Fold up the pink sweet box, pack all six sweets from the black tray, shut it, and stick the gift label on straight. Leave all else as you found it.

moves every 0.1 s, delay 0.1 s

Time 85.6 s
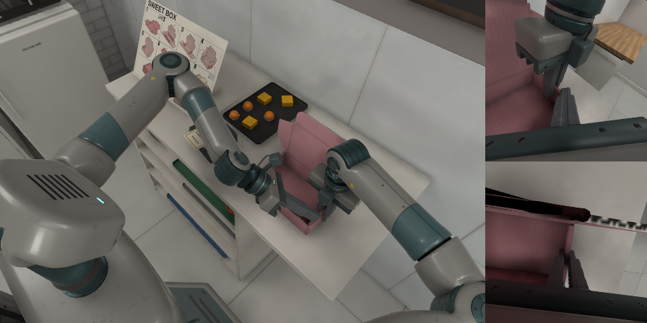C554 R553705350500600500569500428009e586637273 L545692343582554479501462408000e446644428

hold
R499503500500500500500
hold
hold
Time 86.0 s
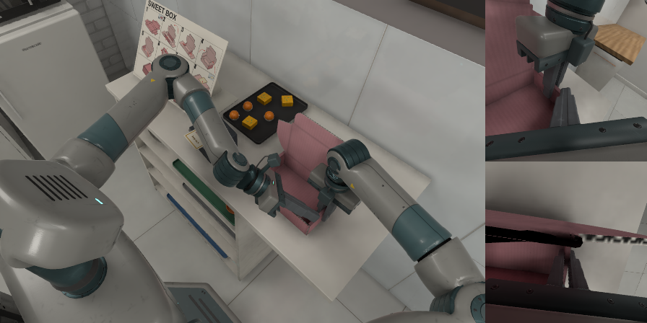C554 R553705350500600500569500428009e586638273 L545692343582552478500461408000e445645428

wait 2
R499503500500500500515 L500512500
R499503500500500500513 L500508500
L500507500
R500497499
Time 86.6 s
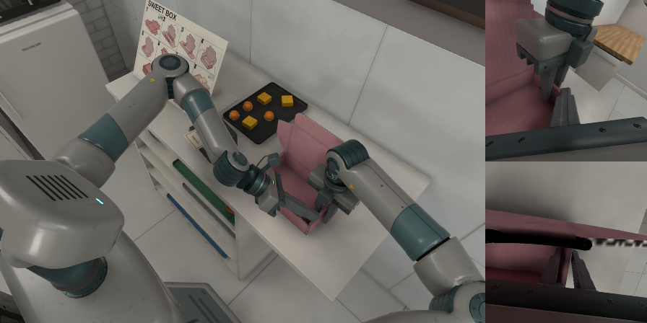C554 R552706350500600500569500428024e586638273 L545692343582553478501461408000e445645428

R500484499
R499470499
R499455499 L499504500
R501449497501500501500e497471496 L499499500
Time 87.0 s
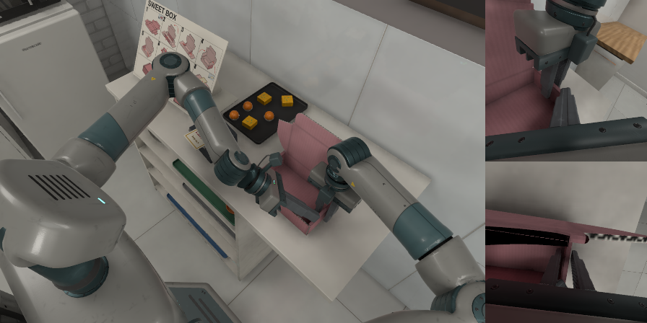C554 R552702350500600500569500428022e586636273 L545692343581554478501461408000e446644428

R509458484503500504500 L500492500
R519471468507500507500 L497484502501499502500
R526484456509500509500 L482480512501496507500e488461501
R530490452511500510500 L464483525501492514500e474446504
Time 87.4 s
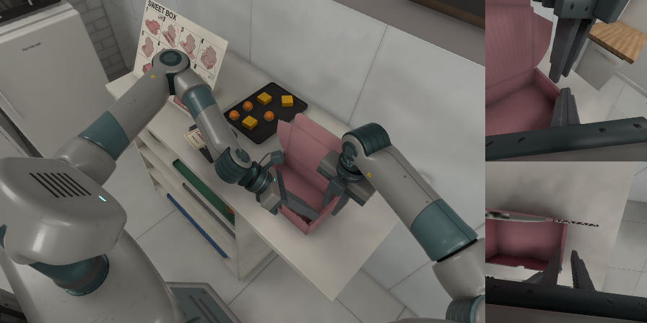C554 R555688346496600503569505428022e587629264 L545690343580556479502462408000e446640428

R531493452510500510500 L451486536501489519500
R530494456510500509500 L446489541500488522500
R521497469507500506500 L448491546500487523500
L451494549500487523500
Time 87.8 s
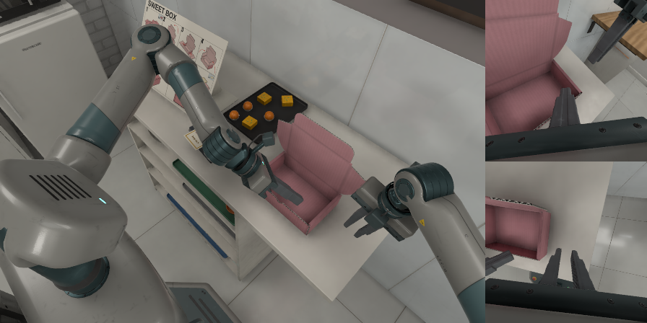C554 R566685330485598516567522430022e589635237 L532685354571570488519465408000e435622429

R502499495 L454497553500487523500e459466500
L456500556500487523500e464474499
R499499500499500500500 L459500558501487523500
L460501557501487523500
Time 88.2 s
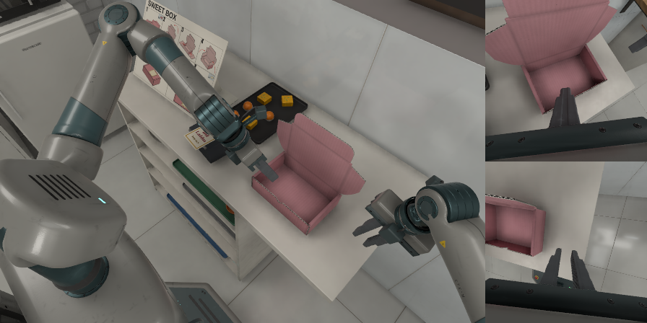C554 R569685326482597519567526430022e589637230 L514684374549587498544474414000e418608430

L460501557501487523500
L460502557500487523500e484494500
L460501558500487523500
L462501555501488522500
